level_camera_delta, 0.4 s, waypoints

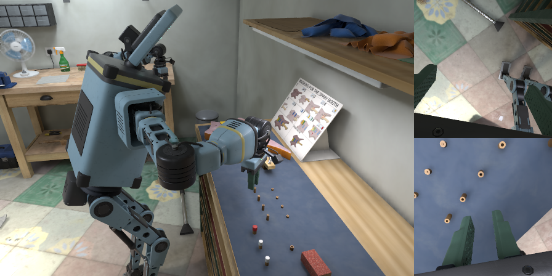R 150 605 820, 1 100 0, -53 0 -85, 24. L -270 521 1661, 1 100 1, 49 0 -87, 110. Base. Camera 711, -1 46 89, 100 2 0

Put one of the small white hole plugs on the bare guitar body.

R502500353500498500500 L500500500
